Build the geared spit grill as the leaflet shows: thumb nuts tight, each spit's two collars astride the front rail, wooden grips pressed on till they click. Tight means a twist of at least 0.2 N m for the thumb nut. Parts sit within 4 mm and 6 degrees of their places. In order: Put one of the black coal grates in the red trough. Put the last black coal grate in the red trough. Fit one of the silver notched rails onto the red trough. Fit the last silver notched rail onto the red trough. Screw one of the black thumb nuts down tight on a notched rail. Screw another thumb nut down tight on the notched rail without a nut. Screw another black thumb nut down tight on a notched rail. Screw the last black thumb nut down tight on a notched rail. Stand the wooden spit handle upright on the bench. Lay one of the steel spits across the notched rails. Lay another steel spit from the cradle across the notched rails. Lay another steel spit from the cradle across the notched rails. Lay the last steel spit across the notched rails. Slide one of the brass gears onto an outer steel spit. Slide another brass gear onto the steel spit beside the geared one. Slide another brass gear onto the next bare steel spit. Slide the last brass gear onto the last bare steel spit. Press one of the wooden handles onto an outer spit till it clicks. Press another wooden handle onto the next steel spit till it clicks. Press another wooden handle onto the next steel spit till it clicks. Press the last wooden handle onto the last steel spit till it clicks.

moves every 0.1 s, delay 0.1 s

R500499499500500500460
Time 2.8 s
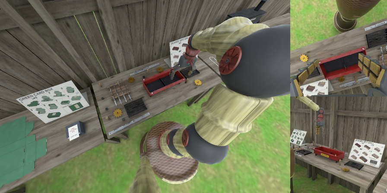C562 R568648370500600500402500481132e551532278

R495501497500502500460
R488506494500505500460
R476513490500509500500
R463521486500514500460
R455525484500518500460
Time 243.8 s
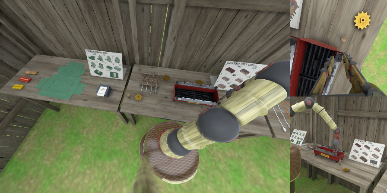C562 R669700336499600500521500402033e604560293

hold
hold
hold
hold
hold
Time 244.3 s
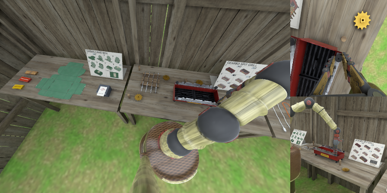C562 R669700336499600500521500402025e604560293

R500498499500504499500
R500498499500522499500
R500498499500543500500
R499498499501554500500
R499498498500557500500
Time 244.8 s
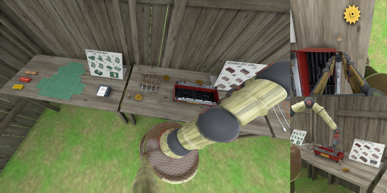C562 R669700336500600500481500402025e604560293

R499498498500557500500
R499498498500557500500
R499498498500557500500
R499498498500557500500
R499498498500557500500
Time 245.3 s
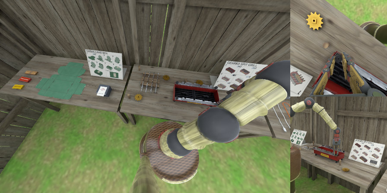C562 R669700336500600500407500464024e603560292

R498498498500557500500
R498498498500557500500
R498498498500557500500
R498498498500557500500
R498498498500557500500
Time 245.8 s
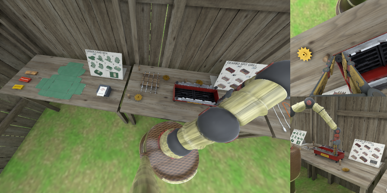C562 R669700336500600500420500560024e603560292

R497498498500557500500
R497498498500557500500
R497498498500557500500
R497498498500557500500
R497498498500557500500
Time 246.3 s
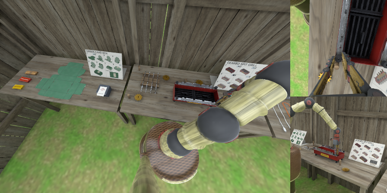C562 R669700336500600500508500600024e603560292

R497498499500557500500
R497498499500557501500
R497498499500557501500
R497498499501556500500
R498498499500556500500
